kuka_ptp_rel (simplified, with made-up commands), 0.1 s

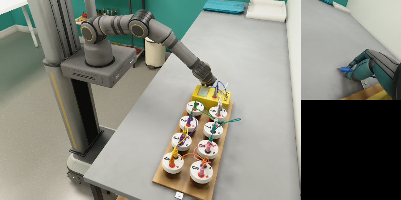R joints 9 67 17 68 38 43 -73, 574 143 21, -26 23 -94, 67 75 0, 2, tips 12 28 104, 14 48 106, 6 36 56. Torso joints 581. Base. Camera 691 -861 730, -30 71 -63, 92 38 -1

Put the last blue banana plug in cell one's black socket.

PTP_REL {A1 0.08, A2 -0.86, A3 0.08, A4 0.76, A5 0.01, A6 -0.27, A7 -0.03}
GRIP(0.5)
